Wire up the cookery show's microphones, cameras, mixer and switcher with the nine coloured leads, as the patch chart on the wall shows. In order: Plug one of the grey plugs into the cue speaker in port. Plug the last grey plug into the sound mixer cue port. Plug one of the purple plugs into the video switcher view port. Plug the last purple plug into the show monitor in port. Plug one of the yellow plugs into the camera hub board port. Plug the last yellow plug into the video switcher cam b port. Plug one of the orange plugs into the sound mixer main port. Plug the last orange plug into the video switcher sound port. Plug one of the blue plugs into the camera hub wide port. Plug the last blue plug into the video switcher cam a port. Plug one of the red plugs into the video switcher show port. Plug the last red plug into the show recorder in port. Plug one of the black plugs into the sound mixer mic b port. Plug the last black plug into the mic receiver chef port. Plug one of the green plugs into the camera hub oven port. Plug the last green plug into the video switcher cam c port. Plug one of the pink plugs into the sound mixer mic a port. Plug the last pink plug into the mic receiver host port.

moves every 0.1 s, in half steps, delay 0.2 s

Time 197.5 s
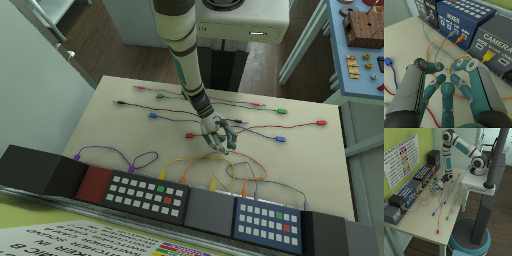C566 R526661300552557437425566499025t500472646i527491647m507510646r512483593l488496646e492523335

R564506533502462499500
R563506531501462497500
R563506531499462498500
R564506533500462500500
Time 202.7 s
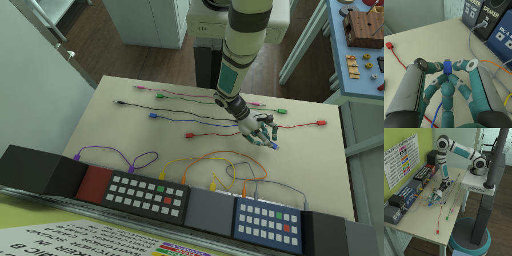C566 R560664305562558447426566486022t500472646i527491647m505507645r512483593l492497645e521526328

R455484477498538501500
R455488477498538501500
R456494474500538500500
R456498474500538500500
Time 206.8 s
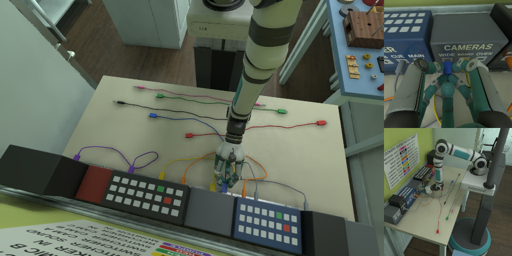C566 R520668269482554418454569556022t500472646i527491647m504507645r512483593l491498645e531533326

R498498496
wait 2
R497496495
R498496492
R497496486
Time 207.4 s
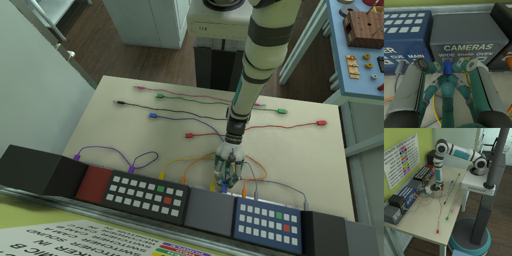C566 R520668269482554418454569556022t500472646i527491647m504508645r512483593l491499645e531533326

R495494482
R494494481
R495494478
R495494478
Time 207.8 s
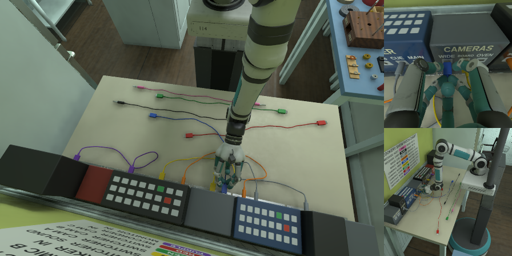C566 R520668268482555418454569556023t500472646i527491647m502510645r512483593l489501645e530533326

R495494478
R495496482
R498498492
R498500496
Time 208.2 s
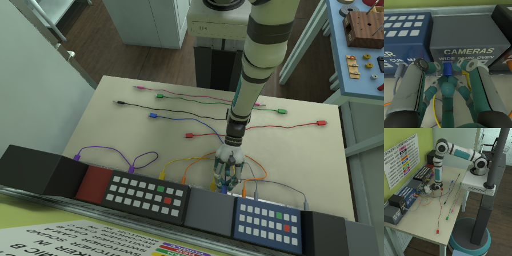C566 R520668267482555418454569556023t500472646i527491647m502510645r512483593l489501645e530532326

R499500503
R498500505
R498498505
R498498505m494494495
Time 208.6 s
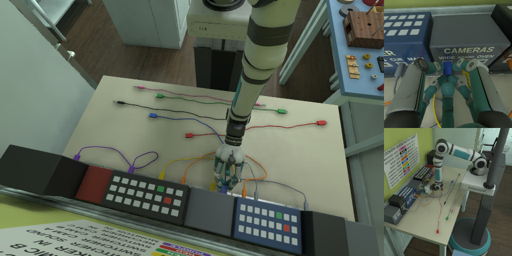C566 R520668268482554418454569556022t500472646i527491647m504507645r512483593l491498645e530533326

hold
Rl507504495
hold
Rl506505496
hold
Rm504506500l493498500
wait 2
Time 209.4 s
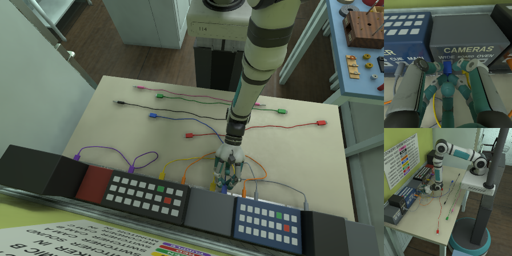C566 R520668268482554418454570555022t500472646i527491647m504507645r512483593l491498645e530533326

Rm502503501l497498501
Rm500499502l501500502
Rm499498501l504501501
Rm499498501
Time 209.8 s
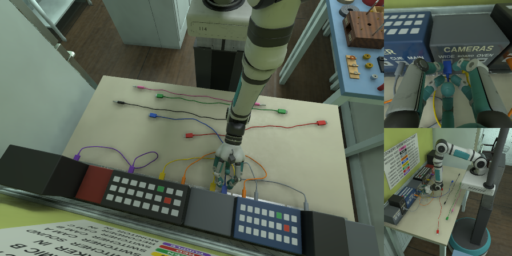C566 R520668268482554418454570555027t500472646i527491647m508512645r512483593l485496645e530533326

Rm499498500l502500500
Rl501500501
hold
hold
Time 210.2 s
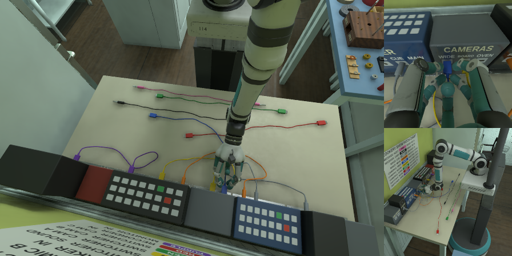C566 R520668268482554418454570555025t500472646i527491647m507510646r512483593l488496647e530533326

R500490504
R500482509
R496474518500504500500
R489470526500510500500
R480474538500518500500
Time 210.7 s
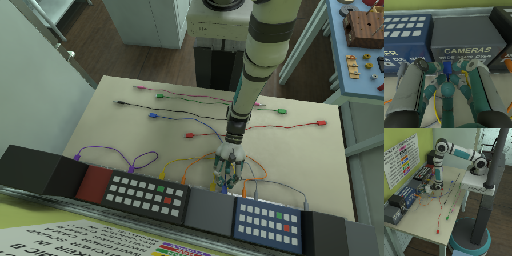C566 R520665270481554418455570556025t500472646i527491647m507510646r512483593l488496647e531530327

R470480549502526499500
R460488556503532501500
R455492559503536501500
R452496561503538501500
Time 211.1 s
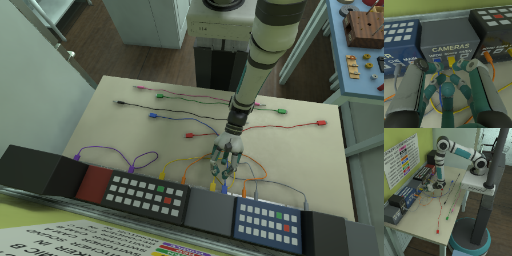C566 R513661279467555423466569564025t500472646i527491647m507510646r512483593l489496647e533525330

R452496561503540501500
R452496561503540501500
R452496561502540499500
R452496561502538499500
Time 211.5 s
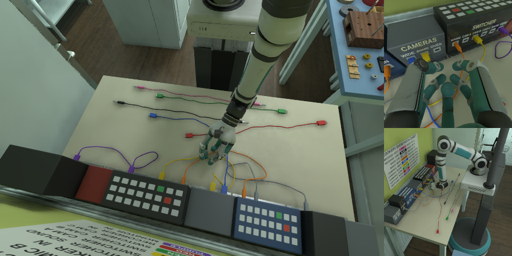C566 R503661293447556436485568572025t500472646i527491647m507510646r512483593l489496647e536524331

R452496561503538501500
R452498561503540501500
R452502561503540501500
R451504559501538502500
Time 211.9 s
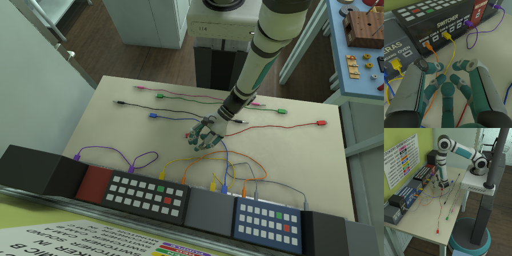C566 R492660306432557455506567574025t500472646i527491647m507510646r512483593l489496647e535523331

R451506559500538500500
R449506560500540500500
R451506559500540500500
R451506559500538500500
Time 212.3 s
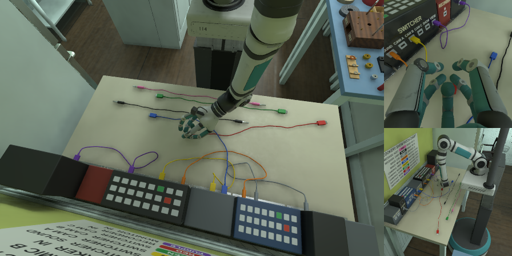C566 R481662319422558476527566570025t500472646i527491647m507510646r512483593l489496647e531524330

R451506559500538500500
R449506560500538500500
R451508559501538502500
R452512554501534502500
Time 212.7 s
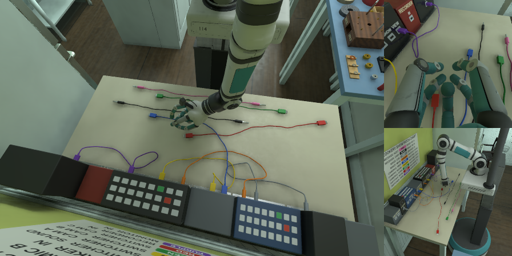C566 R471663332418558499546566559025t500472646i527491647m507510646r512483593l489496647e522525329

R454518546500528500500
R461528533500520500500
R468534525500512500500
R477530513
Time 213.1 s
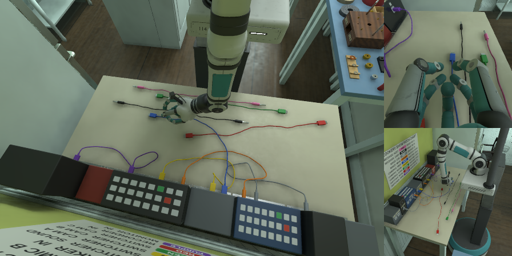C566 R461668342420557516557566548025t500472646i527491647m507510646r512483593l489496647e511530327

R485522506
R492512502
R496504502
hold
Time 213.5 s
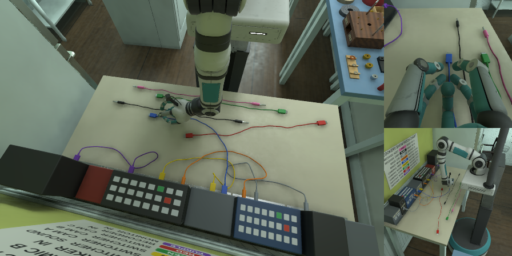C566 R458673344420557518558566547025t500472646i527491647m507510646r512483593l489496647e507535326

R499500503
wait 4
R489500506
R479500507500502500500
R465504510502504499500
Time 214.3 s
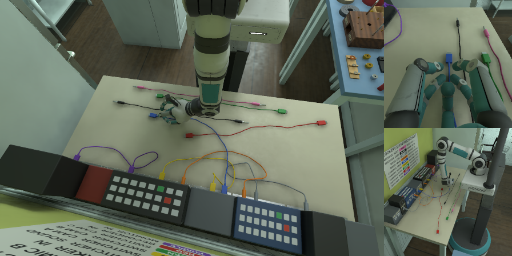C566 R458673344420557518558566547025t500472646i527491647m507510646r512483593l489496647e506536326

R455510514500504500500
R457518513500504500500
R466524509
R481524506
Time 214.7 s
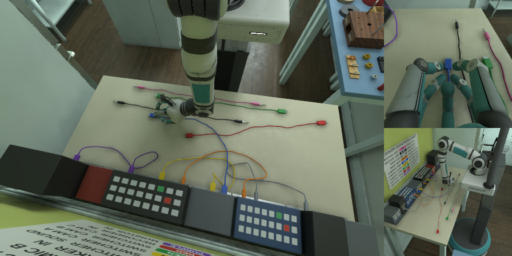C566 R450675346420557520559566546025t500472646i527491647m507510646r512483593l489496647e497538327

R489522506
R497516504
R499508503
hold
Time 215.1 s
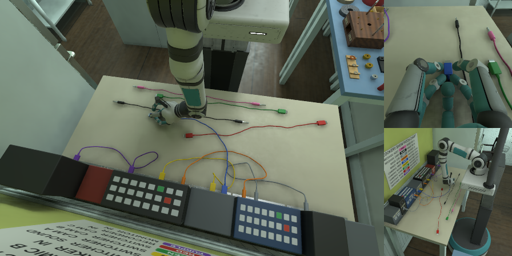C566 R446680347421557521560566546025t500472646i527491647m507510646r512483593l489496647e493543327

Rm499502501l498502500
Rm498503502l496503501
Rm498504502l495504501
Rm492494496l507506496
Rm490490491l513506491
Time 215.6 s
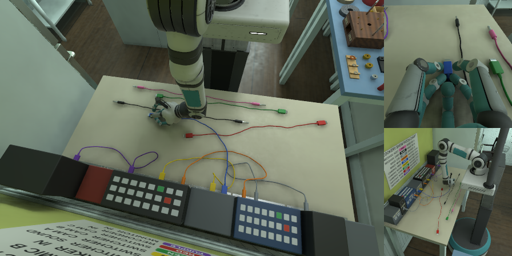C566 R446680347421557521559566546024t500472646i527491647m507508647r512483593l489496646e493543327

Rm491490492
Rm493493494l509504494
Rm493495495l507505495
hold
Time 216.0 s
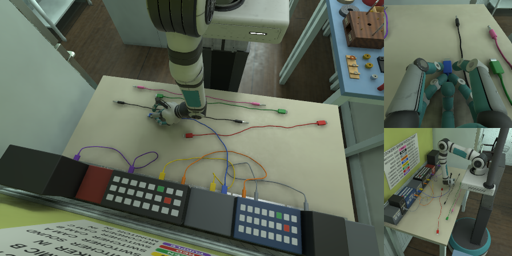C566 R446681347421557521560566546022t500472646i527491647m506506645r512483593l492496644e493543327

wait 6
R501502502
hold
hold
hold
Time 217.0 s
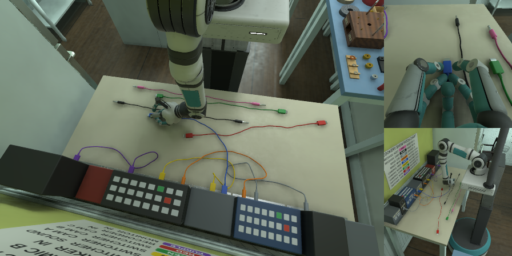C566 R446681347421557521560566546022t500472646i527491647m506506645r512483592l492497644e493544327

R498494501
R498484501
R500468500500498500500
R504456495500496500500
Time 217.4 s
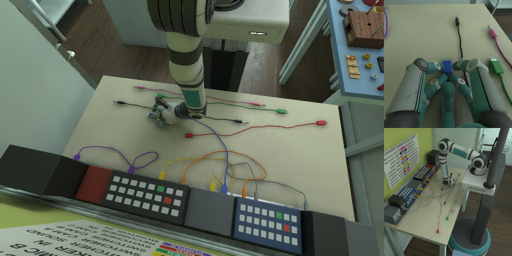C566 R446680347421557521560566546022t500472646i527491647m505506645r512483593l492497644e493542327

R509452488500488500500
R513456479500478500500
R518466470500470500500
R521476463498466501500
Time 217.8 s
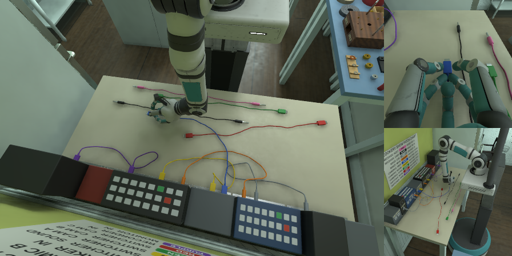C566 R447671345420558515557566550022t500472646i527491647m505506645r512483593l492497644e496533329

R521480459498462501500
R522482461500460500500
R522482461500460500500
R521484459500462500500
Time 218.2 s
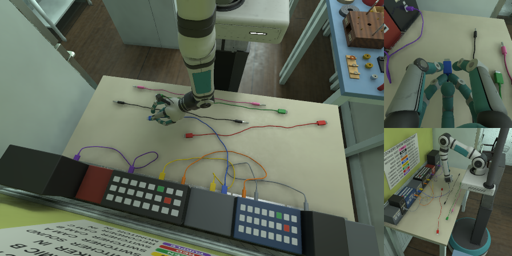C566 R452666336418557494542566563022t500472646i527491647m505506645r512483593l492497644e501529330

R521484459500462500500
R522482461499462498500
R522484461497460499500
R519488460498460501500
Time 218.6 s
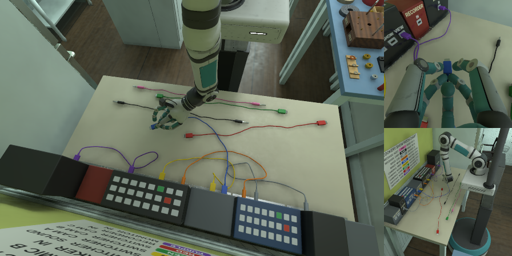C566 R457663326424558471522565572022t500472646i527491647m505506645r512483593l492497644e501525331

R519494460500460500500
R519498460499462498500
R519502460499462498500
R520504457500460500500
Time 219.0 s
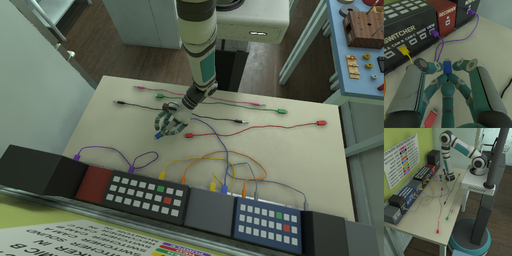C566 R463661315437558448498566575022t500472646i527491647m505506645r512483593l492497644e497524333

R518504458500460500500
R518502458497460499500
R518502458499460498500
R518504458500460500500
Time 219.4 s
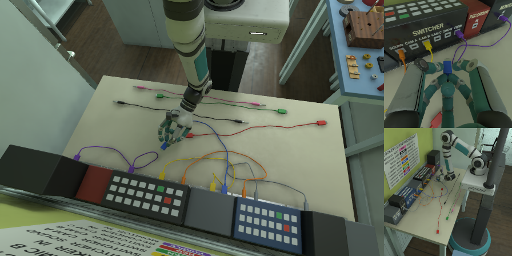C566 R467662306452558434479565573022t500472646i527491647m505506645r512483593l492497644e491525335

R518504458500462500500
R516506459499464498500
R511508462499470498500
R505512468499480498500
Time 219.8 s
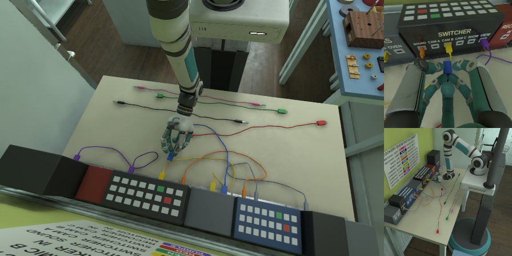C566 R472663296472558423459565564022t500472646i527491647m505506645r512483593l492497644e485525337

R500516468500488500500
R496516472
R496514480
R497512486
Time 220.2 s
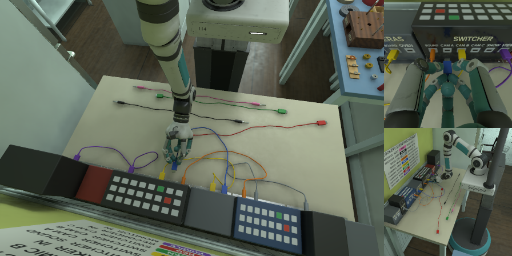C566 R473666288483558420451566558022t500472646i527491647m505506645r512483593l492497644e483528336

R497506490
R498502496
hold
hold
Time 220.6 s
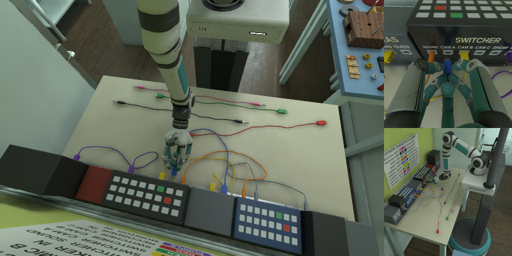C566 R473668285483558420451566558022t500472646i527491647m505506645r512483593l492497644e483530335

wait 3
R499498498
R499500494497502499500
R499502489496504500500
R498504488496504502500
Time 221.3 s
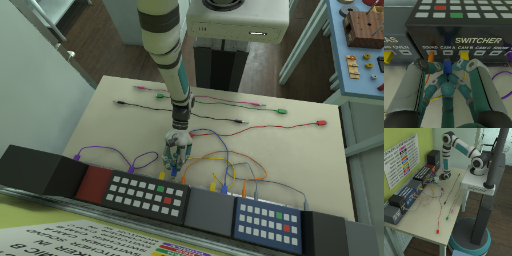C566 R472668284483557420452566557022t500472646i527491647m505506645r512483593l492497644e483531335

R496500484496504502500
R496498484496504502500
R498498488
R498498492
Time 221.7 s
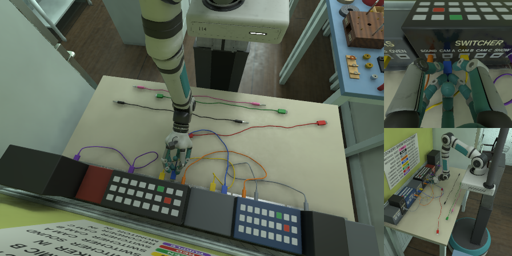C566 R472669281480555419453567557022t500472646i527491647m505506645r512483593l492497644e485533333

R496496493
R496496493
hold
hold
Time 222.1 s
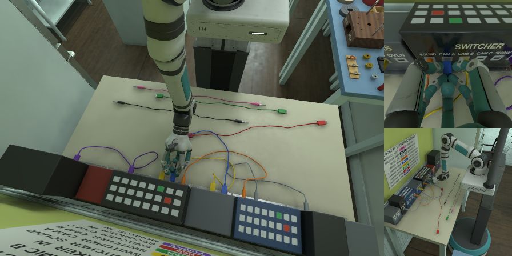C566 R471669280479555419453567558022t500472646i527491647m504507645r512483593l491498645e486533333

R499498498
R499498503
R501498511
R503498519
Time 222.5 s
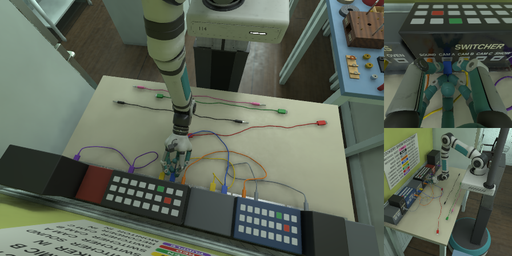C566 R471669279479555419453567557022t500472646i527491647m504507645r512483593l491498645e485533333

R504498523
R505498525
R503498519
R502500512
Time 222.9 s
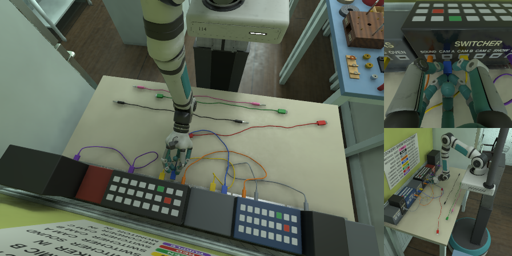C566 R472669283479555419453567557022t500472646i527491647m505507645r512483593l492498645e485533334

hold
hold
hold
hold
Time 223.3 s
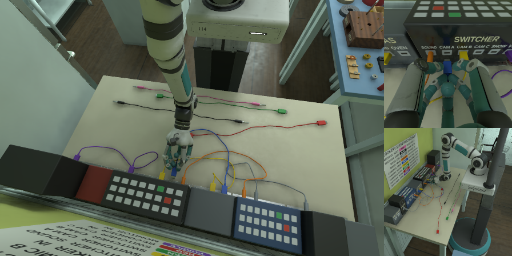C566 R473669285479555419453567557022t500472646i527491647m505507645r512483593l492498645e484533334

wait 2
R499498498
R499498494
R497500490499500503500
R497500486
R498500483
R495498482
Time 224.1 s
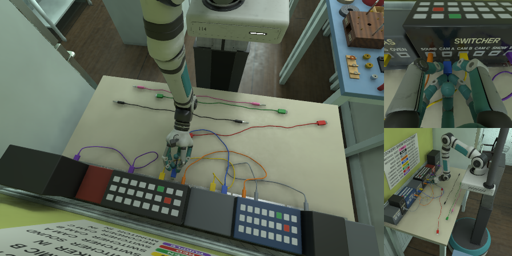C566 R472669283479554419452567557022t500472646i527491647m505507645r512483593l492498645e485534333

R495496487
R497496490
R497496490
R496496489
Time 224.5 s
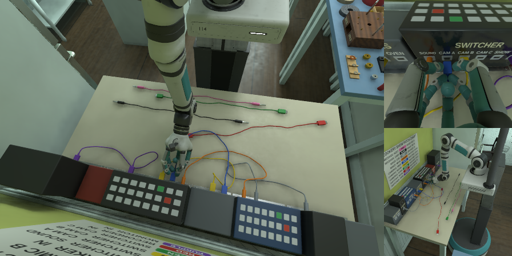C566 R472669280479555419452566557022t500472646i527491647m504507645r512483593l491498645e486533333

R496496489498500501500l509502495
Rm496492495
hold
hold
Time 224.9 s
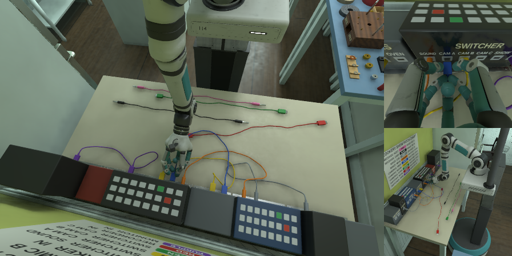C566 R472669280479555419452566558023t500472646i527491647m503508645r512483593l491499645e486533333

R496496493
R498496496
R500498504
R501498513
R503498521
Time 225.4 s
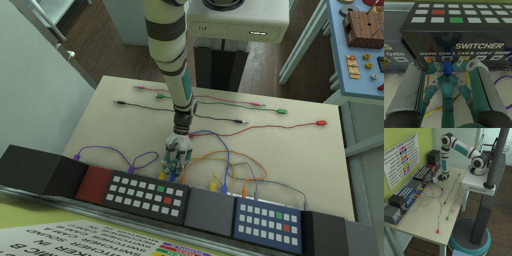C566 R472669280479555419452566557023t500472646i527491647m504508645r512483593l491498644e486533333

R505498525m494495495
R504498520l507504496
R502500512
R501500506l506504496
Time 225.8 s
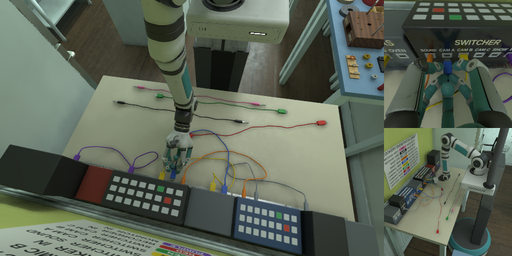C566 R472669284479554419452567557022t500472646i527491647m506506645r512483593l493497644e485533333

hold
hold
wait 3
R499498498
R497498495498500501500
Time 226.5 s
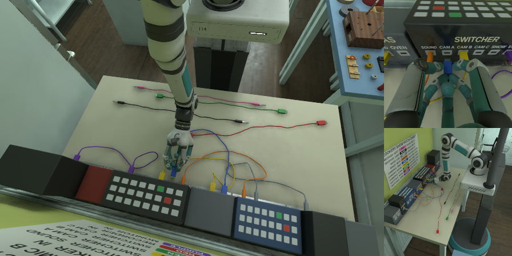C566 R473669285479554419452567557023t500472646i527491647m506507645r512483593l493497644e485534333

R497498490
R497498486498500501500
R498496483
R497496486498498501500
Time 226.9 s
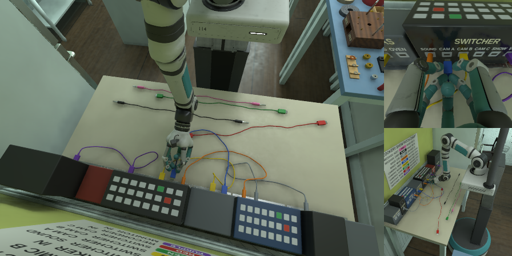C566 R472669282478553418451567556023t500472646i527491647m506507645r512483593l493497644e485534333

R496496489
R495498491
R498496492
R498496492
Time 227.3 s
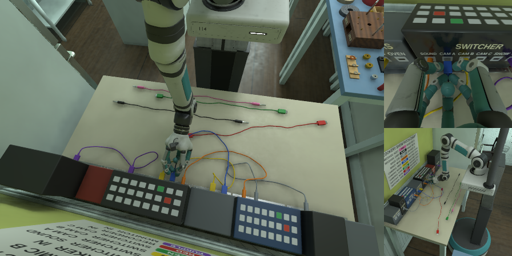C566 R471669280479553418451567556023t500472646i527491647m505507645r512483593l492498644e485534333

hold
Rm495493495l507502496
hold
hold
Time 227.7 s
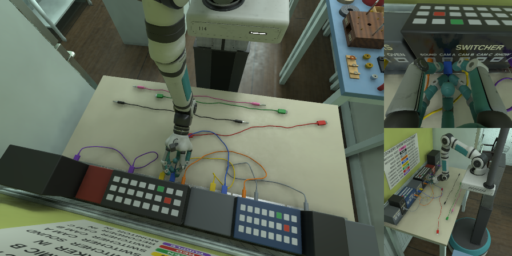C566 R472669279479553418451567556023t500472646i527491647m505508645r512483593l492499644e486534333

R498496492
R497496490
R496494484
R494494481
R493494479
R494494476
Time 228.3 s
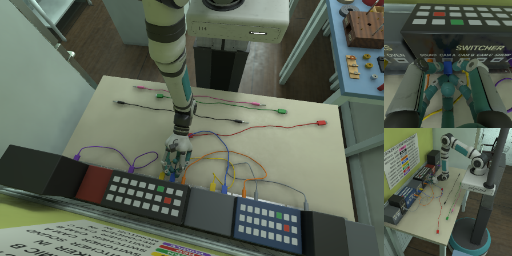C566 R471669279479553418451567556023t500472646i527491647m504509645r512483593l491500644e486534333

hold
R495496482
R494498485
R496498489
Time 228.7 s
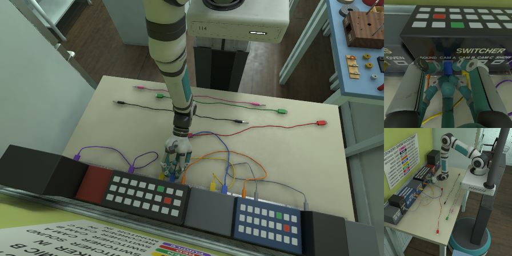C566 R471669278479554418451566556023t500472646i527491647m504509645r512483593l491500644e486533333

R497500495
R498500501
R499500503
R499500503
